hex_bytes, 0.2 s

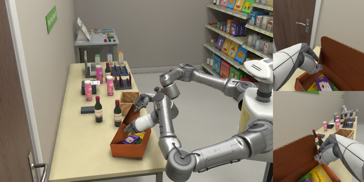R -11 737 1395, -66 68 -31, -46 -4 89, 0, tips 18 46 133, 15 74 138, 7 49 68, -11 45 60. L -43 749 1214, -54 68 50, 70 3 71, 2, tips 18 -44 134, 15 -75 139, 7 -49 67, -11 -46 61. Base. Camera 907, 0 41 91, 100 1 0

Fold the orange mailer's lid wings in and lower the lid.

7447C08107EE80D7EEFFA80080080080080080080080080080080080074782F81780981D810FFF800800800800800800800800800800800800800800800
